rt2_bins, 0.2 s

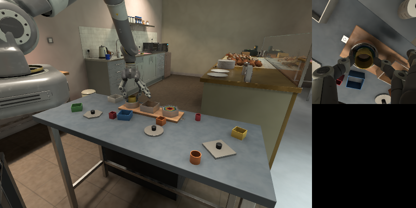R 575 289 938, 0 0 -100, 81 -59 0, 45, tips 0 -35 176, 30 110 168, 0 33 178, -30 111 168. Base. Camera 77 -549 1271, 59 71 -38, 77 -64 0

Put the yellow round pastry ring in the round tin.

0 128 128 123 128 128 128 205 128 128 128 128 128 128 128 128 128 128 128 128 128 128 128
